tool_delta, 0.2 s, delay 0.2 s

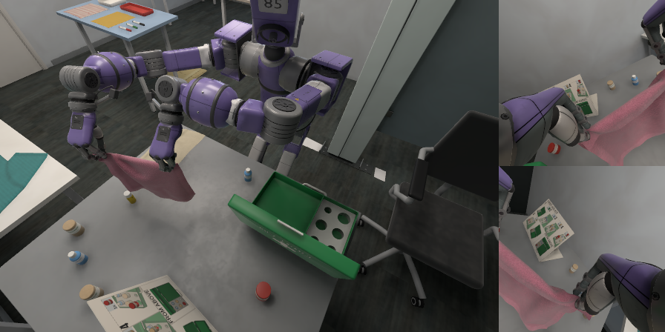R -458 545 462, 0 100 0, -13 0 -99, 2, tips 11 32 124, 24 48 125, 4 50 126, -10 43 56. L -238 545 424, 0 100 0, 28 0 96, 1, tips 15 -35 125, 23 -50 125, 6 -51 125, -10 -43 56. Base. Camera 1648, 1 79 61, 100 -1 0

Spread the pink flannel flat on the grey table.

R500500499501500501498t506520493i498490496m501490495r500500500 L500500500500500500499t502479493i497510496m499508496r500501501 B497519449
